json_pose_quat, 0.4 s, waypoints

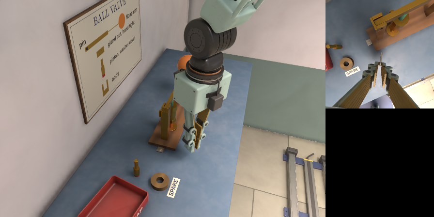R 681 -384 70, 2 -1 -100, -55 -84 0, 11. Camera 596 175 645, 24 -74 -63, -95 -32 2
{"arm": {"position": [0.681, -0.384, 0.070], "rotation": [0.002, 0.958, -0.286, 0.013], "gripper": 0.011}}

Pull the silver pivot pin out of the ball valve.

{"arm": {"position": [0.682, -0.374, 0.035], "rotation": [0.003, 0.925, -0.380, -0.001], "gripper": 0.000}}
